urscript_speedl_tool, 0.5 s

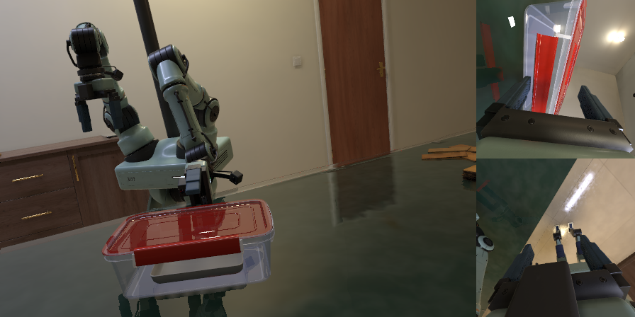R -381 68 1057, 0 100 0, -94 0 34, 94. L -117 247 770, 1 31 -95, 0 -95 -31, 94. Camera 330, -3 19 98, 99 13 0

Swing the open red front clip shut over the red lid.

speedl(in_tool([0.000, 0.000, 0.000, 0.00, 0.00, 0.00]), a=5) # right
rq_move(0) # right
speedl(in_tool([-0.001, 0.016, -0.022, 0.00, 0.00, 0.00]), a=5) # left
rq_move(0) # left
